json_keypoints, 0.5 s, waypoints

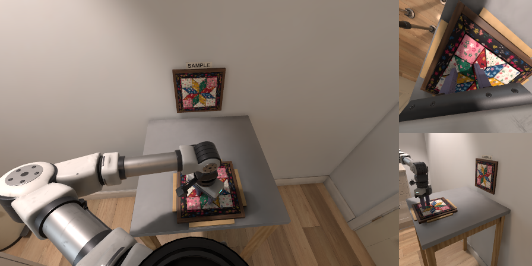R 537 -46 33, 0 0 -100, 70 71 0, 40. Base. Head -4 46. Camera 250 -6 643, 70 -5 -72, -8 -100 0
{"arm": {"points": [537.2, -46.3, 152.6, 516.0, -67.8, 32.6, 558.0, -25.1, 32.5]}, "base": [0.0, 0.0, 0.000], "head": [-0.077, 0.799]}

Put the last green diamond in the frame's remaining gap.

{"arm": {"points": [537.1, -47.4, 170.5, 515.7, -67.5, 50.4, 558.3, -25.4, 50.7]}, "base": [0.1, 0.0, 0.000]}
